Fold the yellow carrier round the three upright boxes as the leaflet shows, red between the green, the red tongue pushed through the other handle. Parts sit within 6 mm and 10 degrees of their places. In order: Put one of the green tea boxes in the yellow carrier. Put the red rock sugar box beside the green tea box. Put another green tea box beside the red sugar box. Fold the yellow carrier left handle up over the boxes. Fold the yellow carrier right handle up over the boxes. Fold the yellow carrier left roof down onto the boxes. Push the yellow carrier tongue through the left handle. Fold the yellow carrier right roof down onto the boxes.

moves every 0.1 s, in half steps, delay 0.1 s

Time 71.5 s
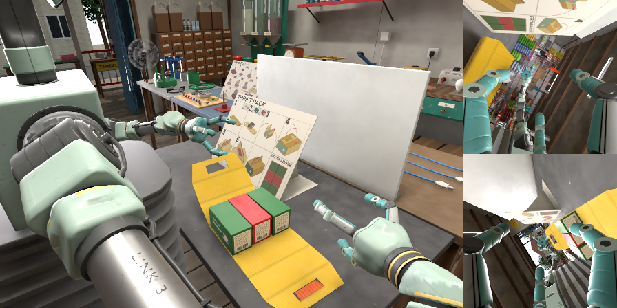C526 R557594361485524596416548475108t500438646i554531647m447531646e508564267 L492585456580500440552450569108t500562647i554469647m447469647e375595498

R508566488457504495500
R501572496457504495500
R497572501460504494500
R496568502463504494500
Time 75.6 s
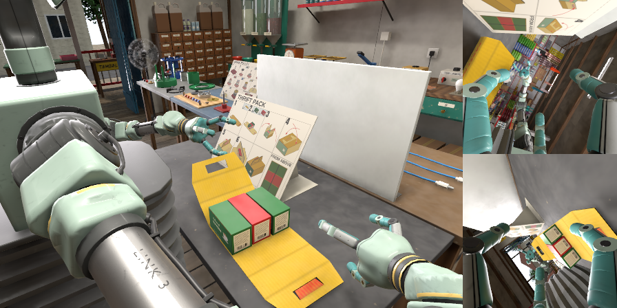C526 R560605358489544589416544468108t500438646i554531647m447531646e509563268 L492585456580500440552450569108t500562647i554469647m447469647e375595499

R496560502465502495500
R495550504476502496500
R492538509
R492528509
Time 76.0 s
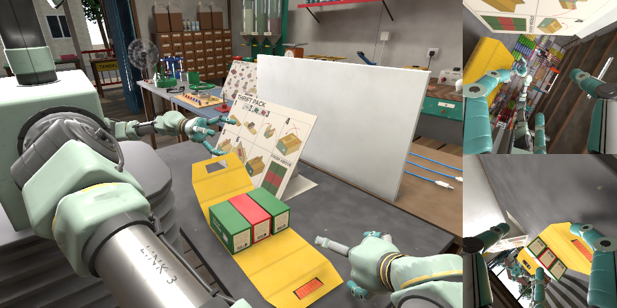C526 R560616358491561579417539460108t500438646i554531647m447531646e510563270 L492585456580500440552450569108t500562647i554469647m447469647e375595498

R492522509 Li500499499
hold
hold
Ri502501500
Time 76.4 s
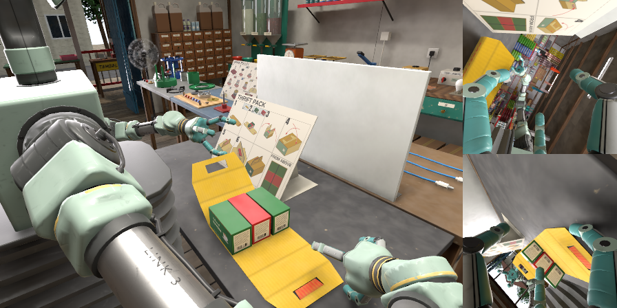C526 R559621360492563578417539460107t500438646i552530647m447531646e511565270 L492585456580500440552450569108t500562647i554469646m447469647e375595498

R496500502500500500500
Ri503502499
Ri504502499
Li499500501
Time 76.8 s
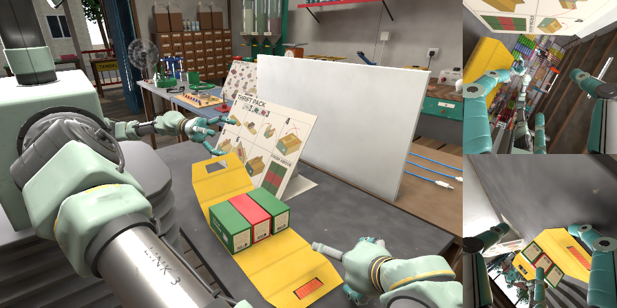C526 R559621360492563577417539460106t500438646i552530646m447531646e511565270 L492585456580500440552450569109t500562647i554469646m447469647e375595498

R495500504i505503500
R488500511
R484494513502500501500i505503500
R484482513506500502500i505504500
R488470506513500502500
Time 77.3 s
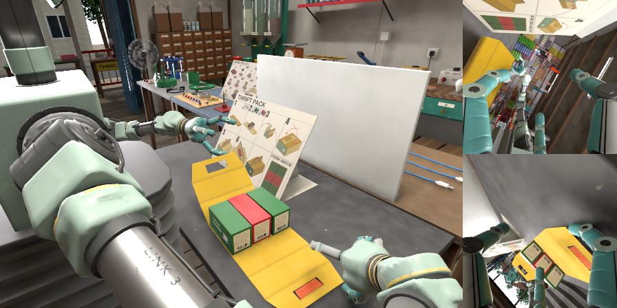C526 R558621361492563577417539460107t500438646i553529646m447531646e511565270 L492585456580500440552450569108t500562647i554469647m447469647e375595498

R490458500522500503500 Li500499500
R492450494529500503500i499500500
R490444493537500503500i496498500
R489440495541500504500i494498500
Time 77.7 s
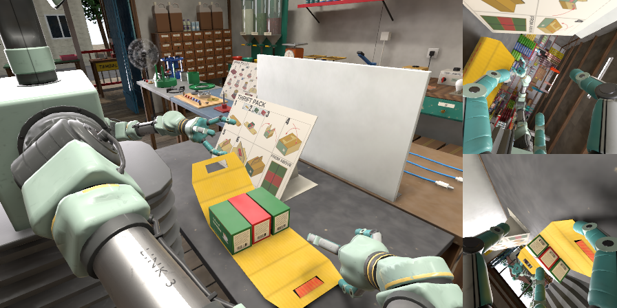C526 R556615361492555583417542464112t500438646i559533646m447531646e509564268 L492585456580500440552450569108t500562647i553469647m447469647e375595498

R487436498545500505500i492498501
R487432498548500504500
R486430503550502505500i495499501
R484430506548500504500i499500500
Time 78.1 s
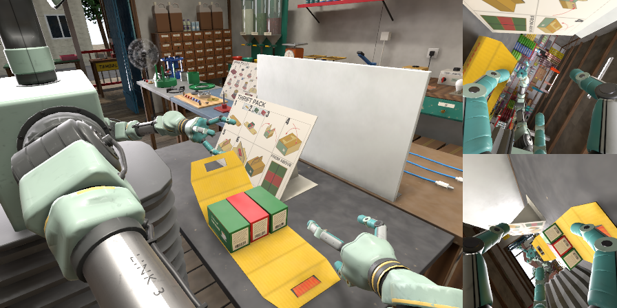C526 R555604361490533594416547475108t500438646i554531646m447531646e506564265 L492585456580500440552450569108t500562647i554468647m447469647e375595498

R478432514545498505500i501500500
R474432523538492504500
R473434532528490502500
R476446532518490502500i501500500
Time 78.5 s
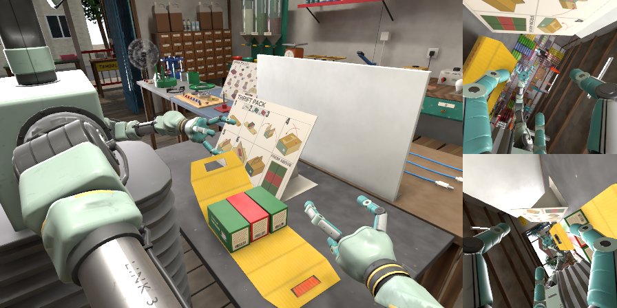C526 R552593363489508599414550487107t500438646i553531647m447531646e504567265 L492585456580500440552450569108t500562647i554468647m447469647e375595498

R484466523
Li500501500
R496494502
hold
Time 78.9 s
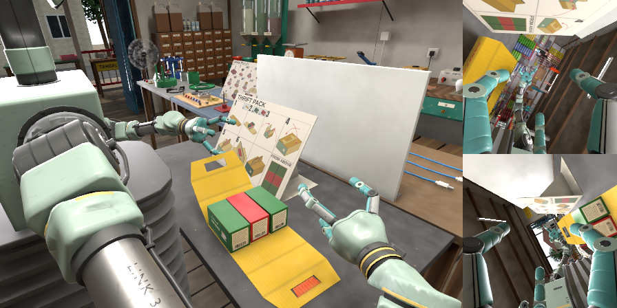C526 R549586367485500599414550487108t500438646i554531647m447531646e505569266 L492585456580500440552450569108t500562647i554468647m447469647e375595498

hold
R509508487489500498500
R520520478478502497500
R533532467467502495500
R534540465462504496500
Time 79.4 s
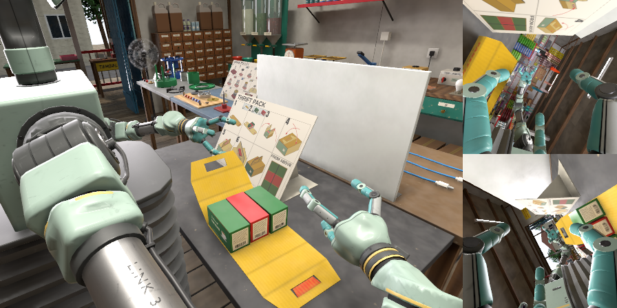C526 R550587366485505599415550484108t500438646i554531647m447531646e505567266 L492585456580500440552450569108t500562647i554469647m447469647e375595498

R532546468460504494500
R525552474457504495500
R517558483457502495500
R510564490458502493500
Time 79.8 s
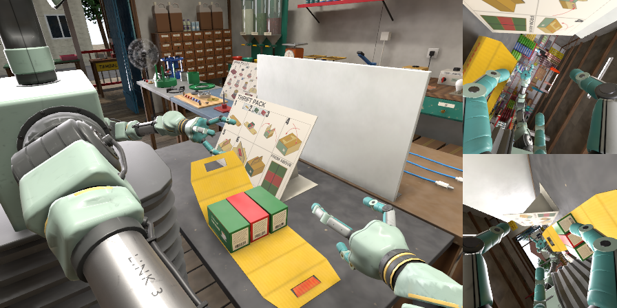C526 R556596360487527595416547475108t500438646i554531647m447531646e507563266 L492585456580500440552450569108t500562647i554469647m447469647e375595498

R502568497458502493500
R497570501458504493500
R496566502460504494500
R496560502465504495500
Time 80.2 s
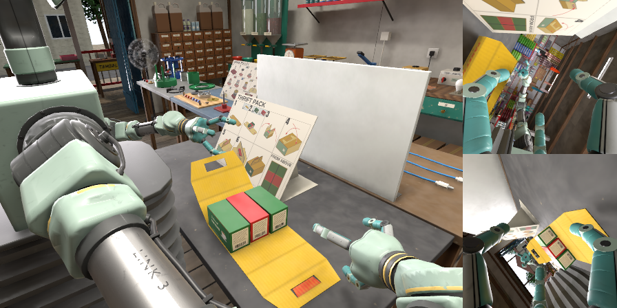C526 R558608359489549586417543465108t500438646i554531647m447531646e508563267 L492585456580500440552450569108t500562647i554469647m447469647e375595498

R495548507476502496500
R493538510
R490530510496500499500
R489522512
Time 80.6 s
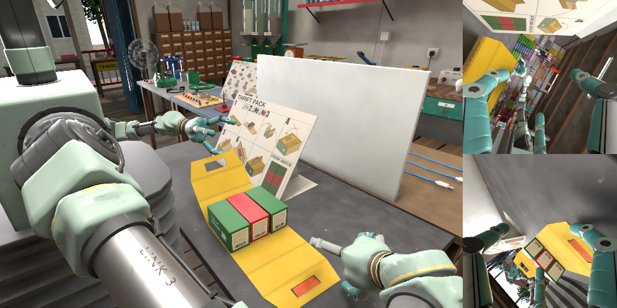C526 R557618360492563578417539460108t500438646i554531647m447531646e510564269 L492585456580500440552450569108t500562647i554469647m447469647e375595498

R489512512
R488504514503500499500
R489498505515500503500
R493494493531500504500i503502500 Li499500500
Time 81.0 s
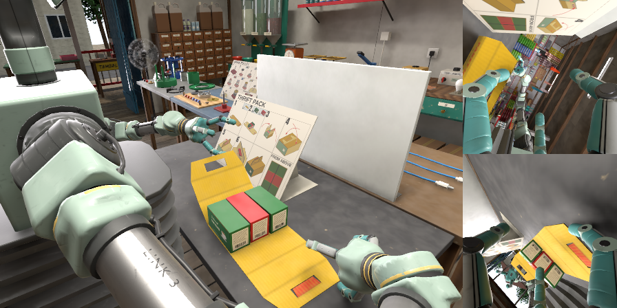C526 R556621362492563577417539460106t500438646i552530647m447531646e510566270 L492585456580500440552450569108t500562647i554469647m447469647e375595498

R498492482543500505500i503503500
R499490477548500504500
R499488477550500505500i503504499
R499488477550500505500i504504499e484542506
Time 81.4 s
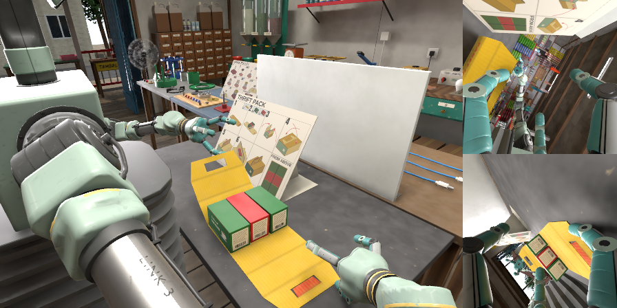C526 R555619360490547588416544467107t500438646i553529647m447531646e507569268 L492585456580500440552450569108t500562647i554469647m447469647e375595498

R499484480545500505500
R497482483542500502500i503503500
R496474488537502503500
R497470491532502503500
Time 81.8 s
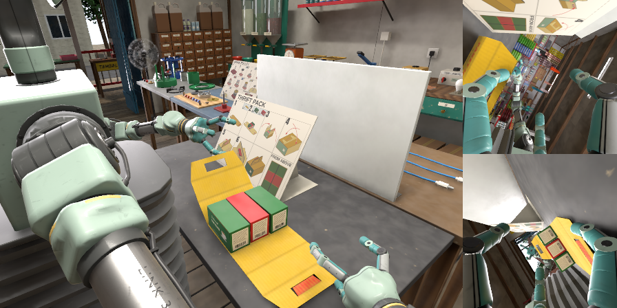C526 R556617357489523597415548479109t500438646i556532646m447531646e505575269 L492585456580500440552450569108t500562647i554469647m447469647e375595498

R496474495i498501500
R496482499512500501500i497500500
Ri496500500
R496494502i496500501 L497498501
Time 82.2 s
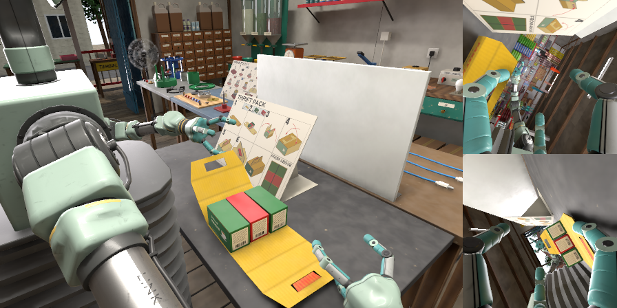C526 R556613355490510599414550486111t500438646i558533646m447531646e504577269 L492585456580500440552450569108t500562647i554469647m447469647e375595498

Ri495500501
hold
R496490502504500501500i495500501
R495480504506498502500
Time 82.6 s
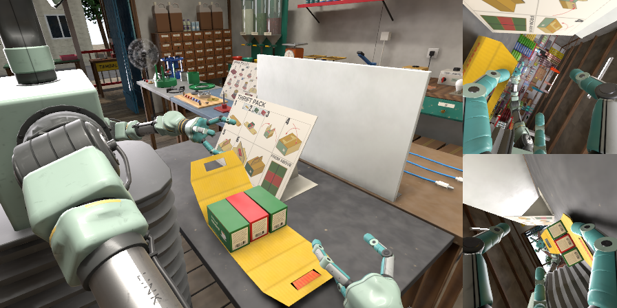C526 R556613355490510599414550486109t500438646i555532647m447531646e503577269 L492585456580500440552450569108t500562647i554469647m447469647e375595498

R494466505509498501500
R492456509509498501500i497500500
R489450512511500502500
R488446514511500502500
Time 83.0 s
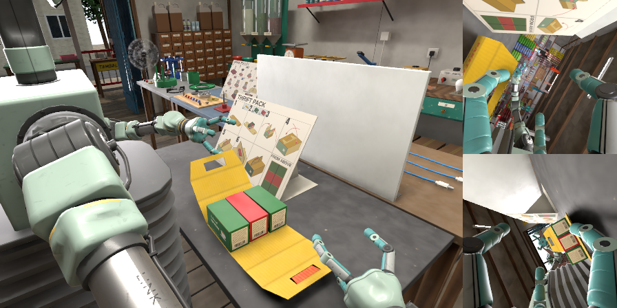C526 R555608356489506599414550487108t500438646i553531647m447531646e503577269 L492585456580500440552450569108t500562647i554469647m447469647e375595498

R486442520512500501500i499501500
R484438523510500500500
R481436531507500500500
R479434537504496501500i500502500
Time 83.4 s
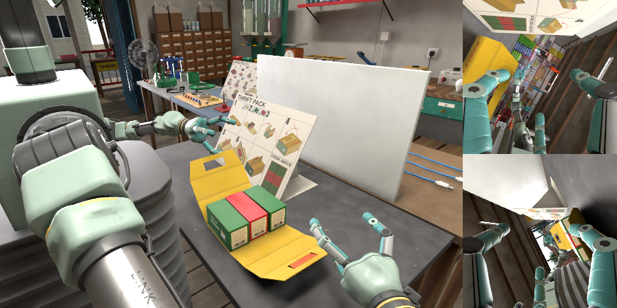C526 R554599358489500599414550490107t500438646i552530647m447531646e503574267 L492585456580500440552450569108t500562647i554469647m447469647e375595498

R477434545502494501500i501502500
R475434551500490500500
R477446545497490501500
R482466529i502501500
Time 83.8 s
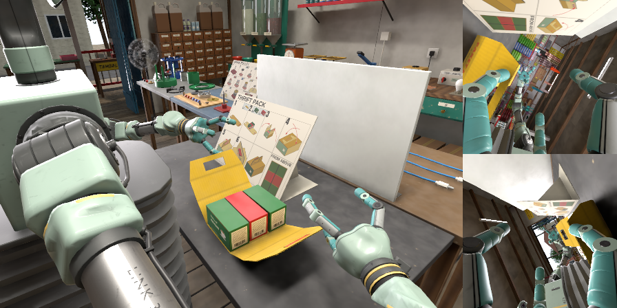C526 R550589365486499599414550488107t500438646i552531647m447531646e504570266 L492585456580500440552450569108t500562647i554469647m447469647e375595498

hold
hold
hold
R488486531498496499500 L520486482502504501500
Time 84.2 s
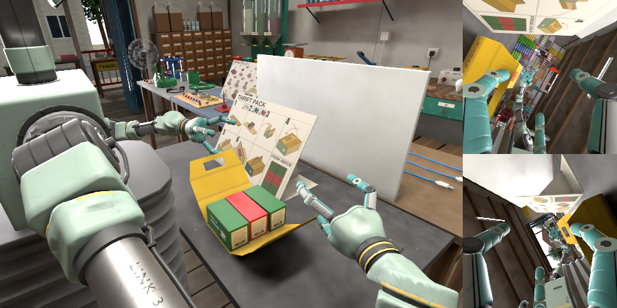C526 R548585369483500599415550485109t500438646i554532647m447531646e505569267 L492585456580500440552450569108t500562647i554469647m447469647e375595498

R480478564497490498500 L542476463503508502500
R469476591494486498500 L556474439504512505500
R466484598491486499500 L556482422505514506500
R461496599489486498500i500499500 L551494411507514507500
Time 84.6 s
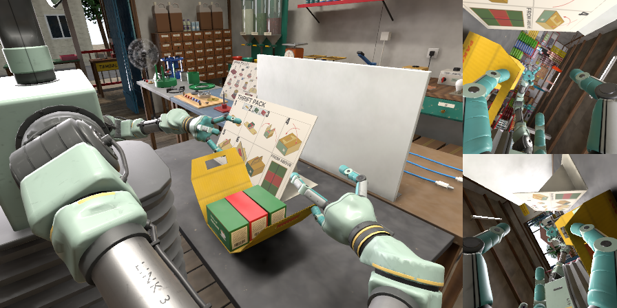C526 R546583377479502598416550480109t500438646i554532647m447531646e508572271 L497583451578502437555450567108t500562647i554469647m447469647e383593501

R456506599488486496500 L547506406509514508500
R456518596491486496500 L545518410507514507500
R459528591493486495500 L540528414507516505500
R461530575499484484500i510504500 L529528426512516496500i507494500
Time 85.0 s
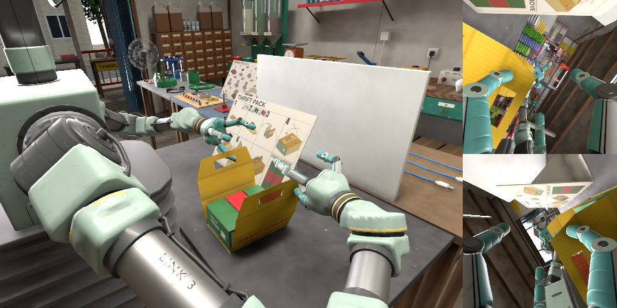C526 R539583393470508595418550470102t500438646i546528647m447531646e515576280 L506583436572508431562449560103t500562647i548474647m447469647e399591502

R460518555507484473500i506503499 L518520439521516483500i508493500
R457510534511482464500i504502500 L505510450527518475500i505495500
R455508523513482460500 L497508454529518472500
R459512518513480460500i502501500 L495510458530520470500
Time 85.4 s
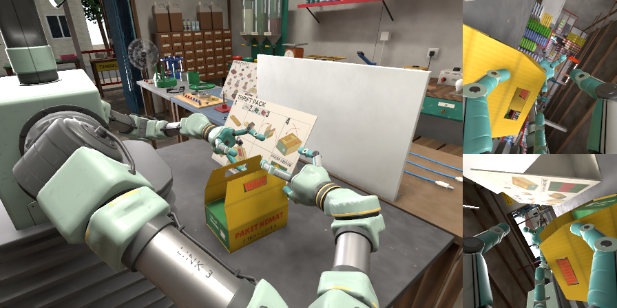C526 R532588404463511592428560464109t500438646i555531646m447531646e518581289 L510588425566511426564440548108t500562647i554469647m447469647e409593499

R463516516513480460500 L496514461530520470500
R465520515513478460500i500502500 L496516463528522470500i501497499
R467522513513478460500 L497520466528522470500
R467528513514478461500i500502500 L495526465528522470500
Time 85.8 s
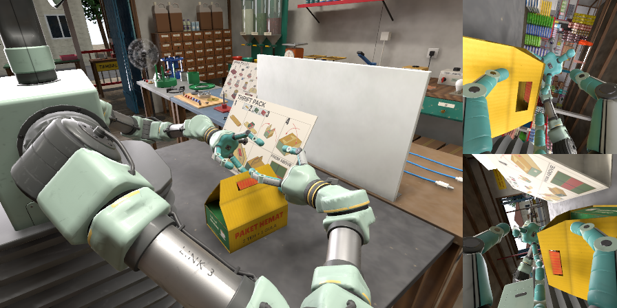C526 R526590406456515588449577462109t500438646i555531646m447531646e519583292 L510590418559514421557423528110t500562647i556468647m447469647e413594497

R468532514513478463500 L495530465528522470500
R470538516514478466500 L497536466528522470500i501499501
R471540514512478469500 L496538471528522470500
R478536511508480478500i501504501 L495542475525520474500i501499501
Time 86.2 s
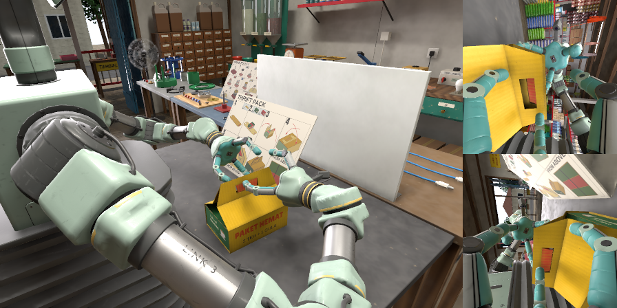C526 R522595407449520584473589463108t500438646i554530646m447531646e519585295 L509595413552520417545411507109t500562647i555468646m447469647e417595495

R483530510501482488500 L495540479521516476500
R489526512495488497500 L497536483515512486500i501497500
R490524510494494498500i502506500 L499530487509508494500
R487522505504494488500 L501518491i502495499
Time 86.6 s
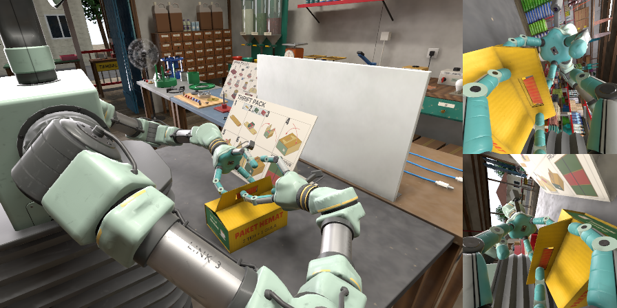C526 R519601409443524579487592463107t500438646i553529647m447532646e520586299 L508602410547525415532406490107t500562647i554471647m447469647e420596493

R485520497512492479500i504508499 L502508494501504503500
R486514495514494480500m499499500 L501502496i502495500
R492508497508496488500i504507499 Li501496500
Ri504507499
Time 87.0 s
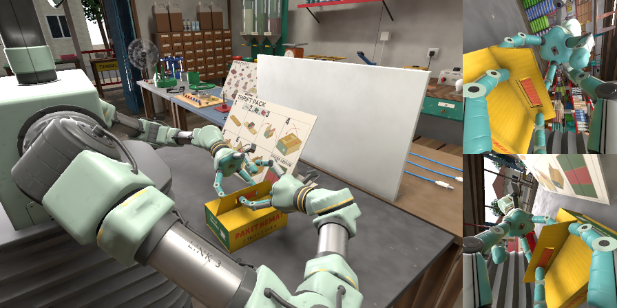C526 R518604409443526578497594467107t500438646i553530647m446531646e520587300 L509604409545527415531406487108t500562647i554469647m447469647e421596493

hold
Ri504507499
hold
R496502502499504502500i504508499 Li501495500
R494502505496514502500e496496488 L499500497497500501500
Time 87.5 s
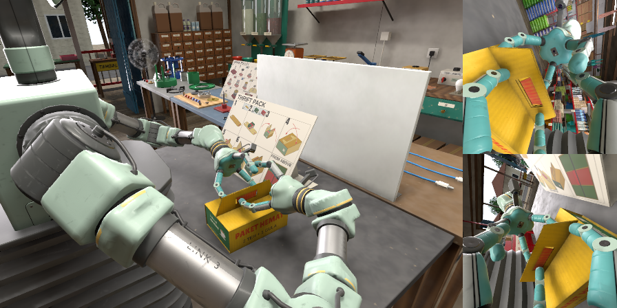C526 R517604409443526578500595468107t500438646i553530647m446531646e520587299 L509604409545527415531406487108t500562647i554469647m447469647e421596493

R493502507498522503500
R492502509501530506500i505508498
R493502507507532507500m500499501
R494502505512532511500 Li502496499
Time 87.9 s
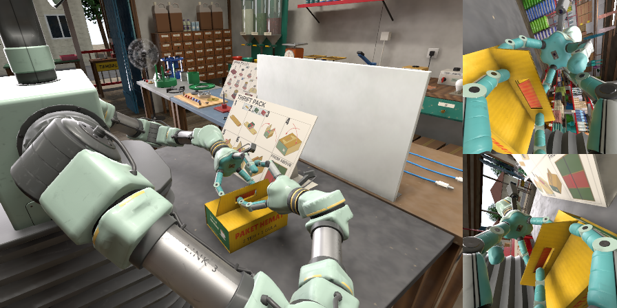C526 R517604410451527583496595468109t500438646i553531647m445533646e518587296 L509604409545527415531406487108t500562647i554469647m446469647e421596493

R495502504517532514500
R495502504519532515500m502494501 Lm499500500
R496502502519528515500m503492501
R497502501519522515500m504491502
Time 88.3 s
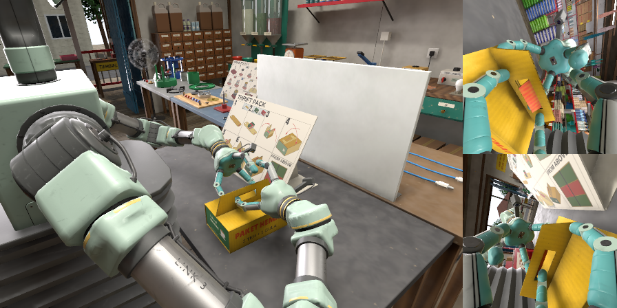C526 R517604410464517592488597477112t500438646i555529647m445538646e512592291 L509604409545527415531406487108t500562647i554469646m447469647e421596493

R497502501514516515500i503510499m504490502
Ri503511499m504488502
Rm505486502 Lm499501500
Ri502513498m505485502
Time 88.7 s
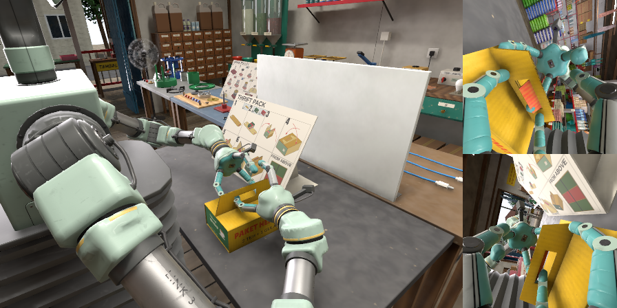C526 R517604410470508595484598486112t500438646i555528647m445540646e507597289 L509604409544527414531406487109t500562647i554468646m446468646e421596493

Rm506484502 Li502497500
Ri502513497m506483502
Ri502514497m507481502
R494502505500510510500i502515497m507480502 Lm499502501
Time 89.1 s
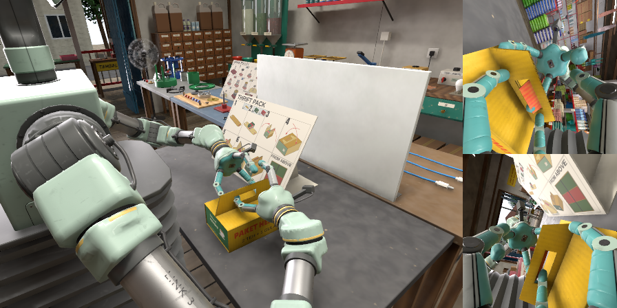C526 R517604410471508595484598487111t500438646i555528647m445539646e507597289 L509604409544527414531406487109t500562647i554469646m446468646e421596493

R494502505499512509500m507479501 Li503497500
Ri502516497m508478501 L500502493
R495500507499510512500i502516497m507478501
Ri502517497m506478501
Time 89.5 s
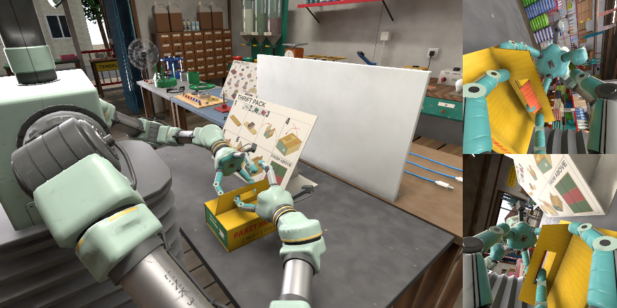C526 R517604410472509596485598487109t500438646i554529647m446535646e507597289 L509604409544527414531406486108t500562647i554469647m446468646e421595493

R495502504m504480500
Li503496500
Ri501516498m503484500 Lm498500501
hold
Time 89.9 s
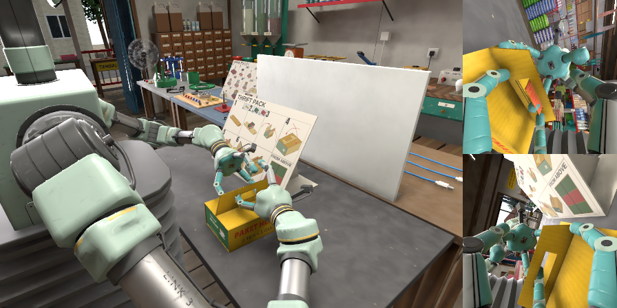C526 R517604411474508596485598487106t500438646i555530646m448528647e506597288 L509604409544527414531406487108t500562647i554469647m446470647e421596493

Rm502486500
Ri500516497m502487500 Lm498499500
R496504502499502512500i499517497m501488500 L497504493499500497500
R496506499502500508500m501489500 L494508491506502487500
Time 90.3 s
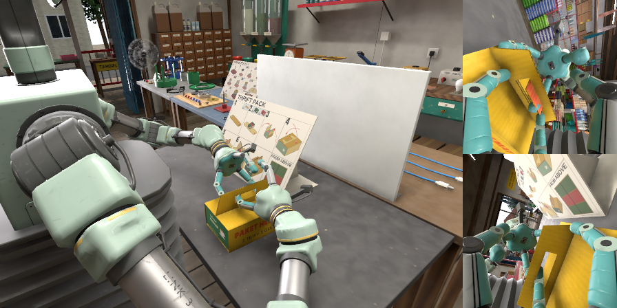C526 R517604411475508596485598487107t500438646i555530647m448527647e506597288 L509604409544527414531406487108t500562647i553469647m446470647e421596493

R495508497505498506500 L490514490513506475500m499499500
R493510495508496503500m500490500 L488518489518506466500i504495500m500499500
R495512494507490500500i500516498m500492500 L490520490518504466500m501499500
R498510492503480502500m500493500 L494514491514502476500
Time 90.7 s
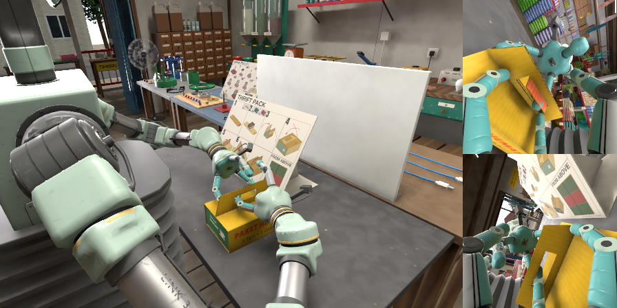C526 R516604410474506596489599490106t500438646i554532646m448525647e505598289 L507606408546528416517404478109t500562647i554469647m445469647e420596493

R504510491497468505500i500514498m499495500
R507506493488460506500m497496499 L501506496
R509504494482458505500m497497499 Li503498499m501496499
R508504496477460501500i502513497m497498499 L502504497m501495499
